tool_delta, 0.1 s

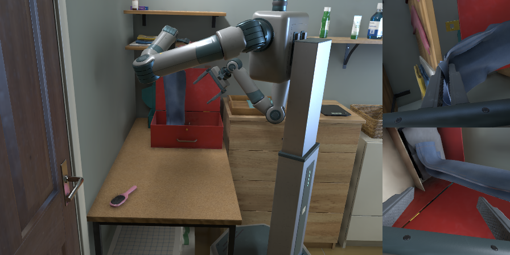R 75 466 1900, -63 67 38, -58 -74 34, 128. L -97 227 1926, 2 38 93, -1 93 -38, 12. Base. Camera 1548, 1 34 94, 100 -2 0

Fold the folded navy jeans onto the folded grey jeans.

R500500500 L501487477498500500491 B500500500
